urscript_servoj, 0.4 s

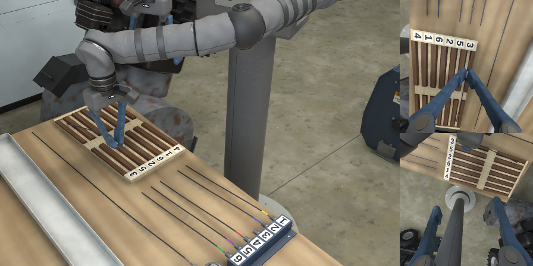R joints 90 37 -75 123 -127 128 -147, 399 -115 1053, 0 0 -100, 14 -99 0, 124. L joints 84 -13 -97 47 119 -104 167, 581 -124 882, 2 8 -100, 96 -28 -1, 1. Camera 1296 519 1593, -71 -39 -59, -49 87 0
servoj([1.5776, 0.6422, -1.3120, 2.1415, -2.2230, 2.2411, -2.5714]) # right
rq_move(0) # right
servoj([1.4673, -0.2270, -1.6854, 0.8231, 2.0713, -1.8067, 2.9130]) # left
rq_move(252) # left

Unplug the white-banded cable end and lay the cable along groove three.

servoj([1.5768, 0.6430, -1.3111, 2.1421, -2.2228, 2.2403, -2.5712]) # right
servoj([1.3846, -0.2518, -1.7063, 0.7600, 1.9793, -1.7211, 2.8504]) # left
rq_move(255) # left
